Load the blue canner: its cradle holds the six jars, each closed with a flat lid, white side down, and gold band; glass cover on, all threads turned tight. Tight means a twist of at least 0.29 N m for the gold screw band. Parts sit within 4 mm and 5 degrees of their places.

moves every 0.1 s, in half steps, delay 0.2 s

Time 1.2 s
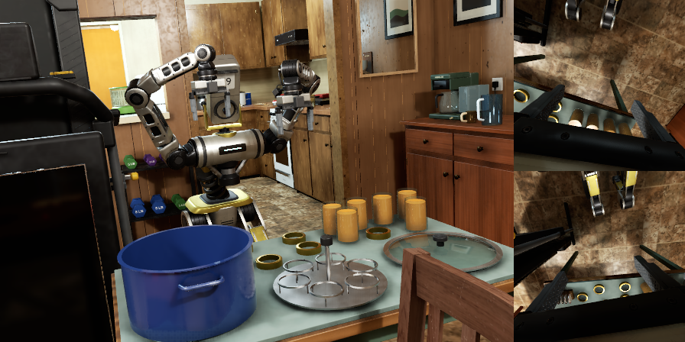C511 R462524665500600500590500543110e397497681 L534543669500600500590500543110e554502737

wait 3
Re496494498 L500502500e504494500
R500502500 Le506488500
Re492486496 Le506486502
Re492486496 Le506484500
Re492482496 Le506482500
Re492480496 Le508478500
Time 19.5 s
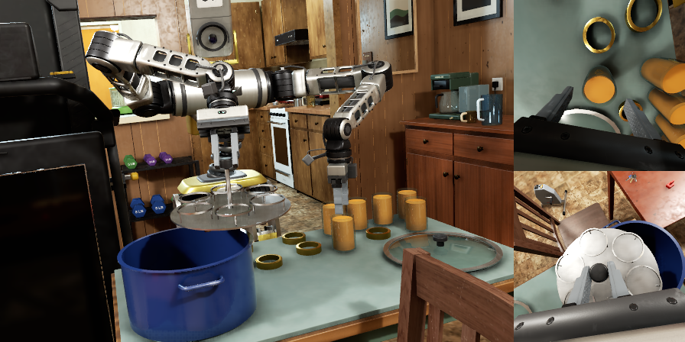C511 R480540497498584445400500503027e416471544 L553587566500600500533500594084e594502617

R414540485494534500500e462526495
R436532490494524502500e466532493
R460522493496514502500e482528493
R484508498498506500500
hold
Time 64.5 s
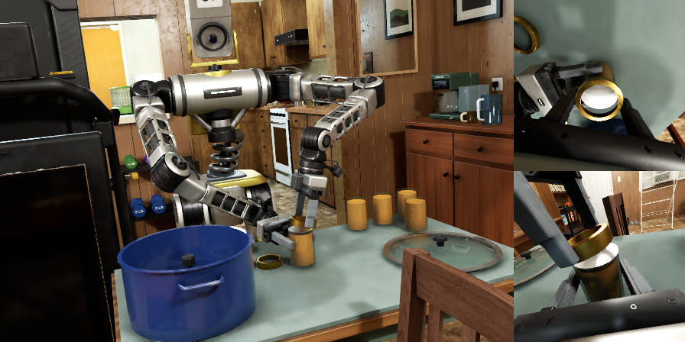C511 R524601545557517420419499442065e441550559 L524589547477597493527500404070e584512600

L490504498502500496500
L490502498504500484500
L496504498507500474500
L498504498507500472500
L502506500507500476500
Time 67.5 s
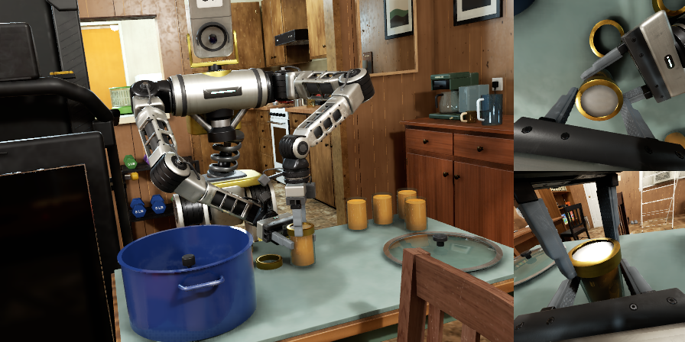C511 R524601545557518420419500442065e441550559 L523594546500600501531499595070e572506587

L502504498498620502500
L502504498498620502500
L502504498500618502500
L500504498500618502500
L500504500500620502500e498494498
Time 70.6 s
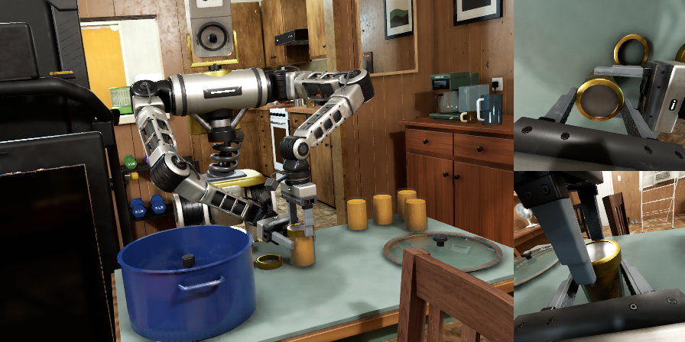C511 R524601545557517420419500442065e441550559 L523595546500600500460500592071e572507588

L500500500500594500500
L500502500500618500500
L500502500500622500500
L500500500500622500500e496490496
L500500500500622500500
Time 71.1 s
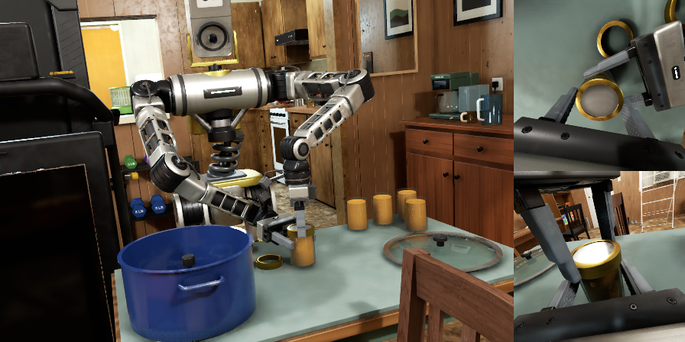C511 R524601545557517420419500442065e441550559 L523595546500600500517500599071e572507587

L500500500500622500500
L500500500500622500500
L500500502500622500500
L500500502500620500500
L500500502500606500500e498490498
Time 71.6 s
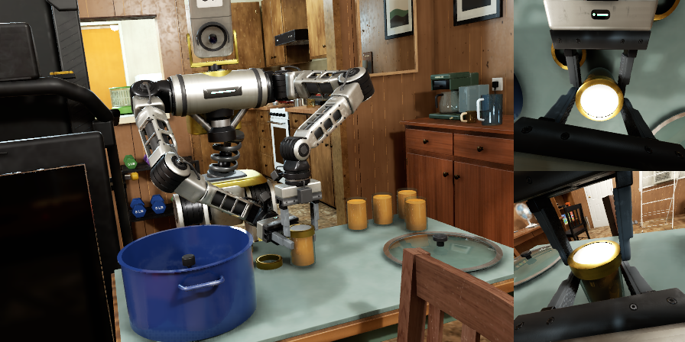C511 R524601545557517420419500442065e441550559 L523595546499600500596501529071e571506587

L502500502500586500500
L502500500498564498500
L502500498498548498500
L502500498500526500500
L502500498500510500500
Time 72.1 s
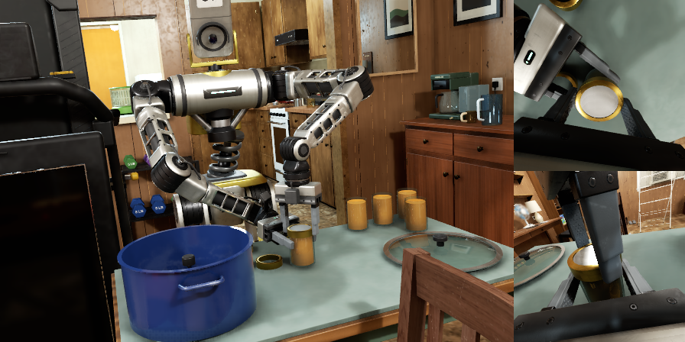C511 R524601544556518419418500443065e441551560 L522595546499600500585500447072e571505587

hold
hold
R498502502500496500521 L504500498498504498514
hold
R500500500 L500500500
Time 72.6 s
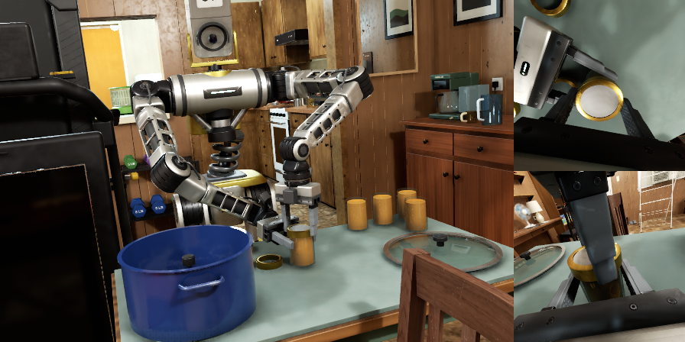C511 R524601544556517419418500443065e441551560 L522595546499600500578501438072e571505586

L498498500
L500488500
L500476502
L506470508502498500500
L515472520504496498500
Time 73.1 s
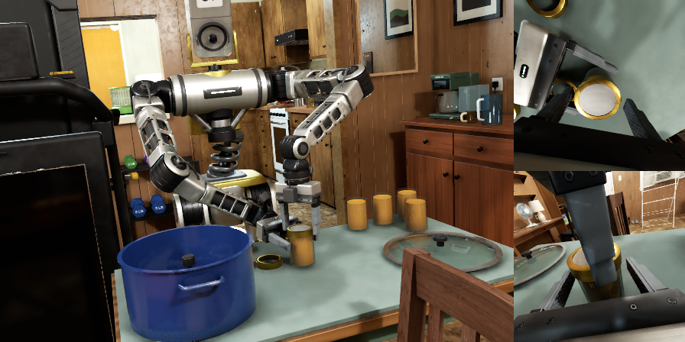C511 R524601544558518420419500441086e440550559 L523593546500600499577500437084e571504587

L535472541510490496500
L550472566516486496500
R500498502506500504500 L565472584520482495500
R500496500516500510500 L573476594522480493500
R500494498529500521500e493466470 L575482598522480493500e548480565
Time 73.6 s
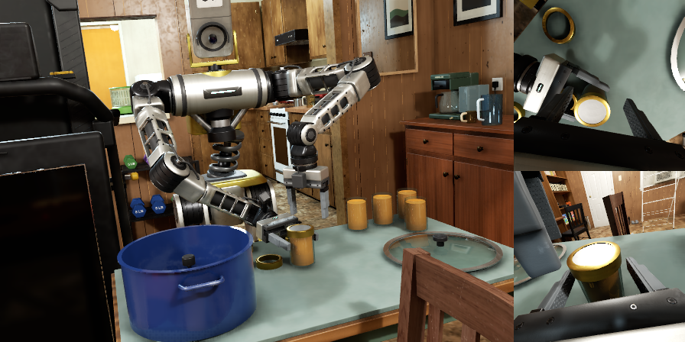C511 R524601545558518420419500441086e440550559 L531586557502600508582503443084e578499592

R500492500541500531500 L577490600522480491500e544488567
R500488502551500538500 L577496600524480491500e546512577
R498488502557500542500 L577502600524480489500e544524583
R498488504559500544500 L577508598522480487500e537526585
R496488506561500544500 L575512596522480487500e528520581
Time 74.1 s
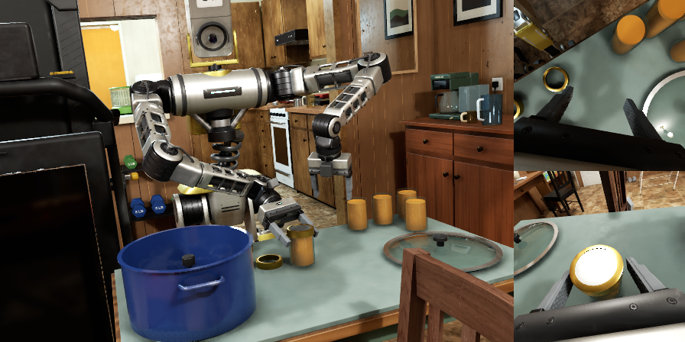C511 R523599545548557433419500441086e438541551 L552582583506596529592506460084e591496611

R496490506561500544500 L569518590520482489500e522524573
R496492506561500544500 L560520578518486489500e514526564
R498494506557500540500 L542516555512490490500e509516544
R498494506549500535500 L527510533508494494500
R498496506537500525500 L514504514
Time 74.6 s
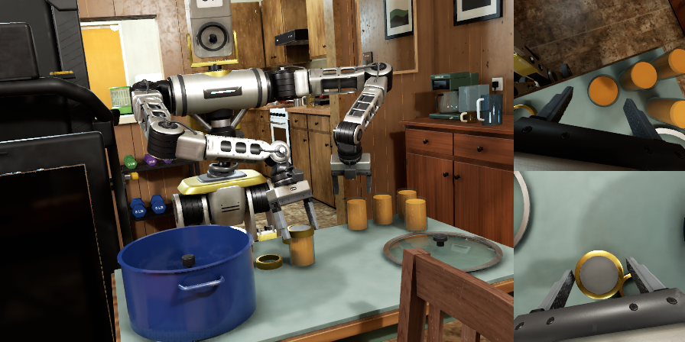C511 R523596545517596476419500441086e443527546 L570586606510588547597501476084e599503632

R498498504524500517500
R498500502512500508500
R498500502504500502469
hold
R500502500
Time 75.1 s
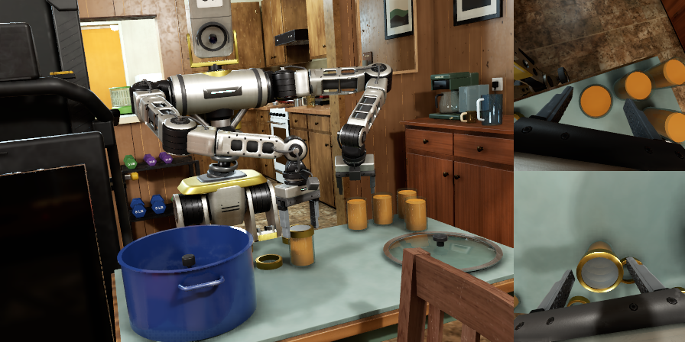C511 R523595546501600501419501441086e452526549 L572587609511587549598500478084e599503635

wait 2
R500500500
R500496500
R500484498
R500466498498502500500
R492440490498508500500
R481418481500518500500
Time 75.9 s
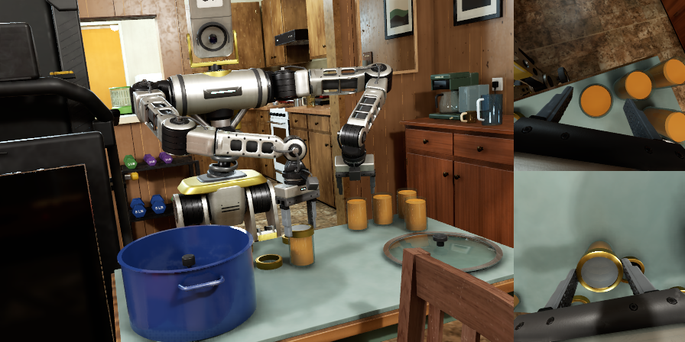C511 R522594546501600501419501442070e451526549 L572587609511587549598500478084e599503635

R469406467500530500500
R459406459500540500500
R451412451500548500500
R446418444500552500500
R440424438500558500500
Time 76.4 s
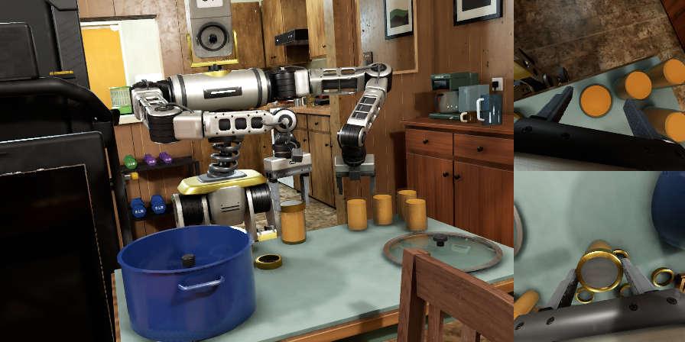C511 R516574540501600500408501460070e444517543 L572587609511587549598500478084e599503635

R436432434500562500500
R432444432500566502500
R430454428500568502500e444474492
R426468424500572500500e448476492
R424482424500574500500
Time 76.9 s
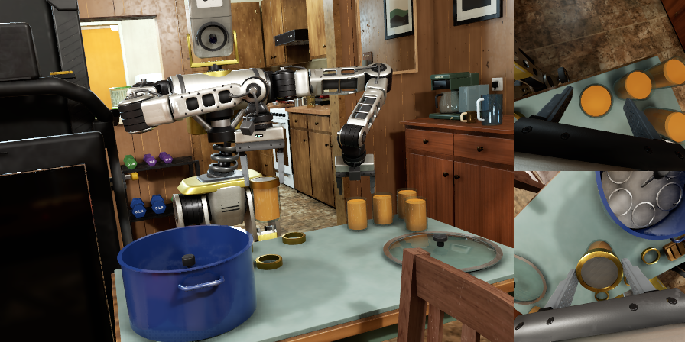C511 R500555523501600500401501513070e430509538 L572587609511587549598500478084e599503635

R428498428500570500500
R440506436500560500500
R455512455500542500500
R473508473500526500500
R488502490500512500500
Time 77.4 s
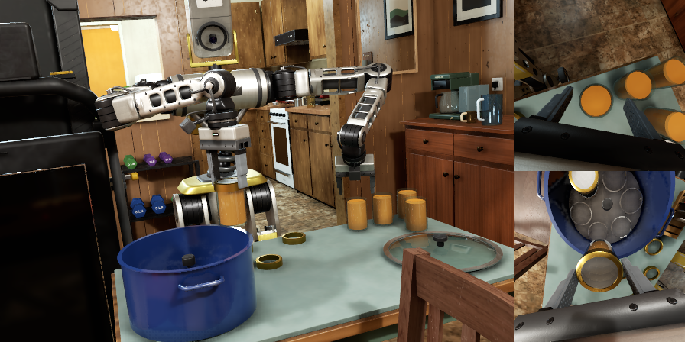C511 R481552504501600500428500570070e417506537 L572587609511587549598500478084e599503635

R496500498
R500498500
hold
R500500500 L500502500
R500510502 L498510500
R500526502 L498522500500498498500
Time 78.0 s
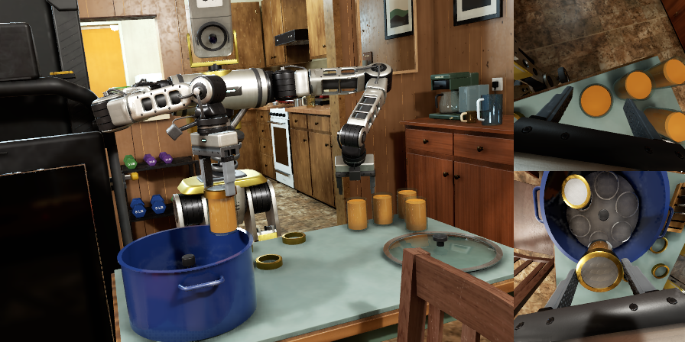C511 R477554501500600500437500578070e416507537 L572587609511587549598500478084e599503635

R500552500 L500536500
R500576498 L500542500500498500500
R500592500500502500500 L500536500500498500500
R500594500e502538508 L500524500
R500582500e504532508
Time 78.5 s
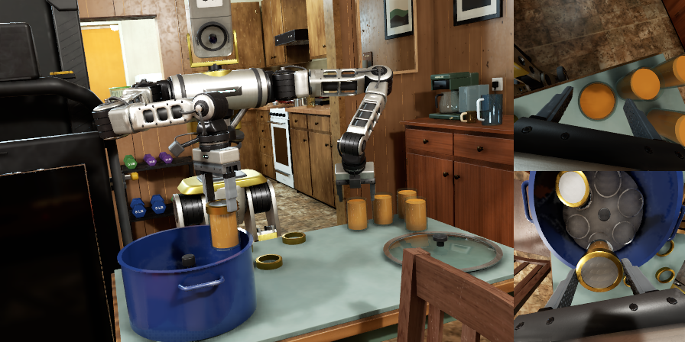C511 R477565501501600500437500578070e415512538 L572594609511586549598500479084e598506632

R500566500e508528506 L500502500500500500468
R502550502e508524506 L500500500
R500540500e504518506
R500530500e504512504
R500522500
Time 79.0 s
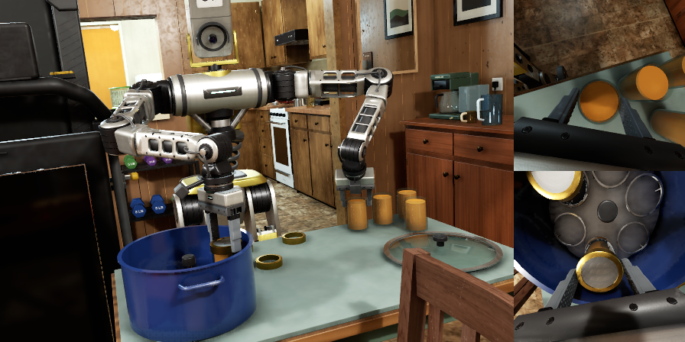C511 R478586501501600500438501578070e417522540 L572597609510586549598500480065e598507630

L500498500
R500502500500500498510 L500494500
R500502502500500498507 L500488500
R500502502500500500500 L498482498500498500500
L488482490498492500500
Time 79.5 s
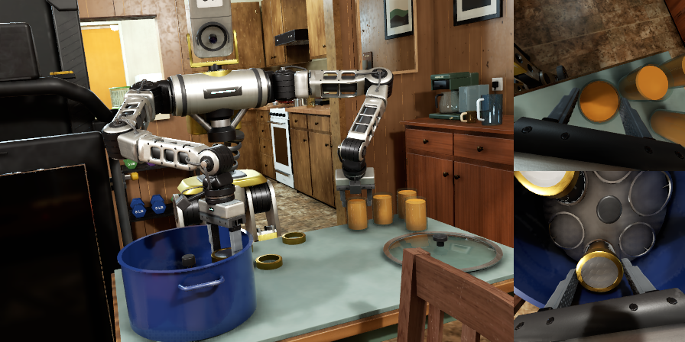C511 R478591500501600499438501578078e418524540 L572597609511586549598500480065e598507631

R500498500 L475482475496486500500
R498486500 L451486453496472500500
R498470500 L432492434494460500500
R500450498 L418496423494452500500e480506433
R496438504 L414496419494448500500e476506433
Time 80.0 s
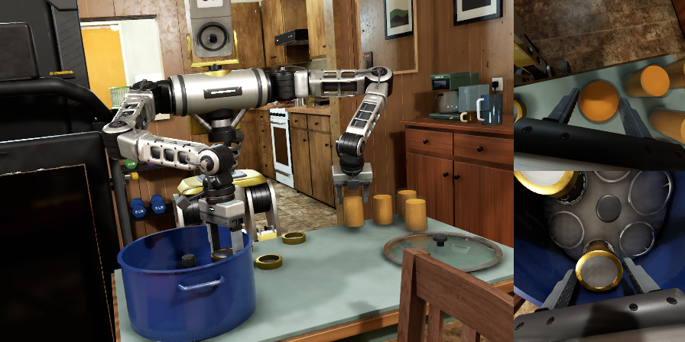C511 R478590501501600499438501578077e418523540 L566593604505588548600499491065e598506628

R481442519500504502500 L413494415496446500500e470510431
R461454539500508504500 L413494415498446502500e470514439
R438464560502512508500 L413496415500448502500e464516437
R422470578502514510500 L415496415502448502500
R413480587502516510500 L418494421504450504500
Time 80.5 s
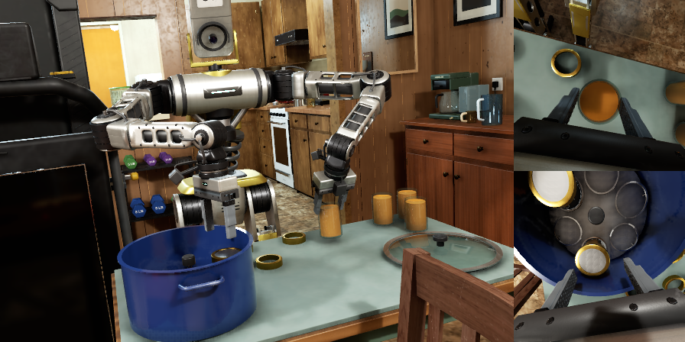C511 R474576505500600499440501580077e410518539 L544593582483589542593500537065e591509610

R409488591502518510500 L428494430506456504500
R407498593502518512500e415490533 L448496446504468502500
R409506591502516512500 L467496467502480502500
R409514591502516512500 L486496484500490502500
R411522591502518512500
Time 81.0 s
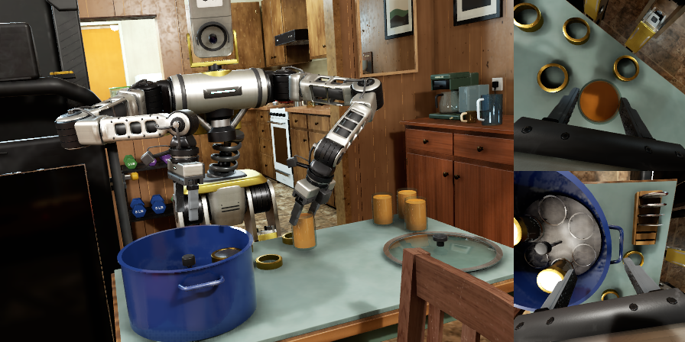C511 R451571527491600500452496588077e387515546 L524592563465587535570499571065e581514597

R415540585502516510500
R424560576500514510500
R444578556500510508500
R467584535500506504500
R483568518502504502500
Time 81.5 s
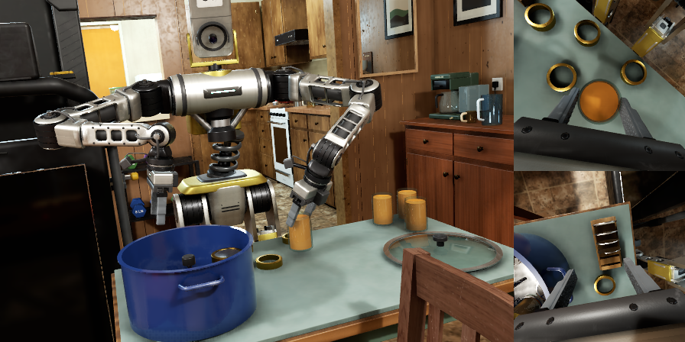C511 R429580549482598501466492594077e369516559 L522592561463587533567500574065e580514597

R494544506 L500498500
R500520500
hold
hold
hold
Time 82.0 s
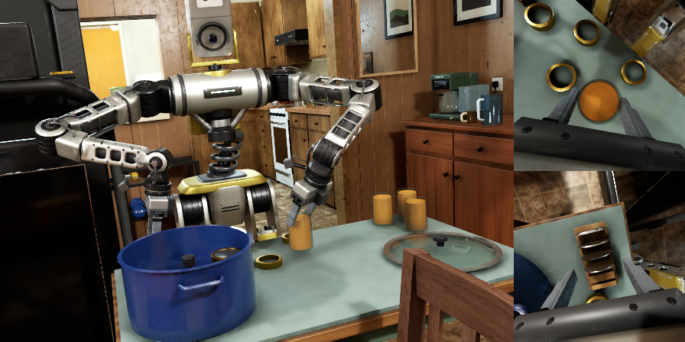C511 R425595554479598503470491595077e367521562 L522592561463587533567500574065e580514597

hold
R500498500
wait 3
L500510500502498500500
L500522500
L500526502
L500520502
L500512500
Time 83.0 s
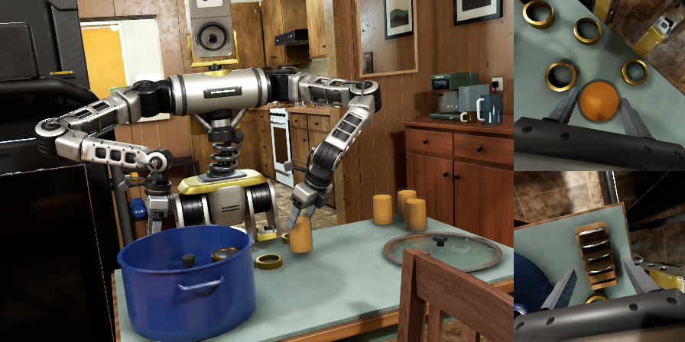C511 R425594554479598503470491595077e367521562 L522594561463586534566499575065e579516596

L500504500500500500515
hold
hold
hold
L500498500
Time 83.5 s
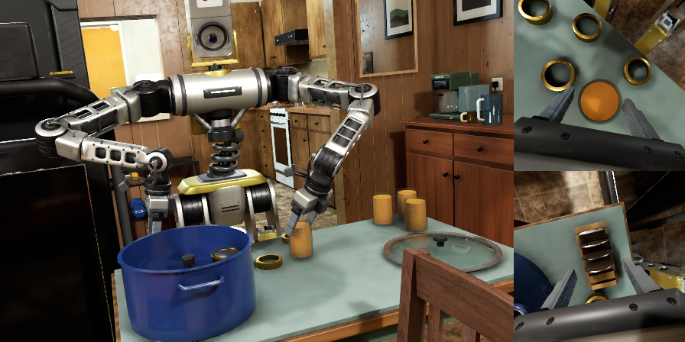C511 R425594554479598503470491595077e367521562 L522597561463586534566499575080e579517596

L500486500
L500472500
L496468506498502498500
L490470516498504492500
L473484535495510480500e494466486
L452498551489514470500e475466467
